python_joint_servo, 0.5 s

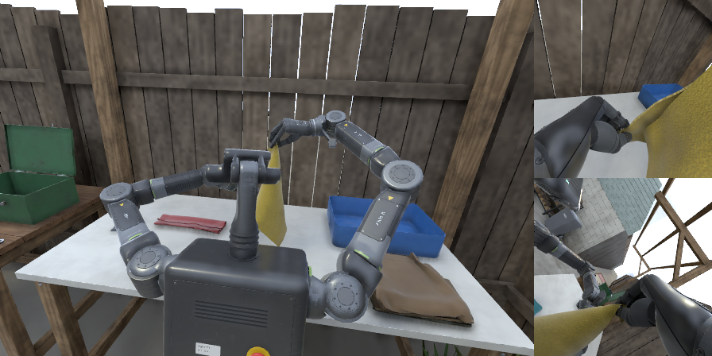R joints 150 32 -109 69 11 67 93, 491 -18 447, 18 69 -70, -42 70 58, 0, tips 16 44 124, 23 54 127, 2 48 124, -13 47 122, -27 49 109. L joints 119 50 -90 108 96 -38 72, 548 41 214, -9 -78 -62, -99 14 -3, 0, tips 17 -39 125, 24 -51 126, 2 -47 126, -13 -47 121, -28 -49 109. Torso joints 144. Base. Camera -367 -99 641, 93 11 -35, 13 -99 4
right.servo_j([2.613, 0.551, -1.906, 1.208, 0.189, 1.161, 1.631])
right.gripper.move(0.000)
right.move_thumb(0.016, 0.044, 0.124)
right.move_index(0.023, 0.054, 0.127)
right.move_middle(0.002, 0.048, 0.124)
right.move_ring(-0.013, 0.047, 0.122)
right.move_little(-0.027, 0.049, 0.109)
left.servo_j([2.073, 0.874, -1.562, 1.882, 1.674, -0.656, 1.250])
left.gripper.move(0.000)
left.move_thumb(0.017, -0.039, 0.125)
left.move_index(0.024, -0.051, 0.126)
left.move_middle(0.002, -0.047, 0.126)
left.move_ring(-0.013, -0.047, 0.121)
left.move_little(-0.028, -0.049, 0.109)
torso.move(0.144)
base.move(0.000, 0.000, 0.000)

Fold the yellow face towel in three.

right.servo_j([2.541, 0.686, -1.861, 1.328, 0.244, 0.941, 1.535])
right.move_thumb(0.020, 0.079, 0.104)
right.move_index(0.019, 0.030, 0.115)
right.move_middle(0.005, 0.041, 0.120)
right.move_little(-0.028, 0.049, 0.109)
left.servo_j([2.121, 0.861, -1.555, 1.827, 1.647, -0.732, 1.139])
left.move_thumb(0.018, -0.068, 0.110)
left.move_index(0.019, -0.033, 0.117)
left.move_middle(0.005, -0.039, 0.121)
left.move_ring(-0.013, -0.048, 0.121)
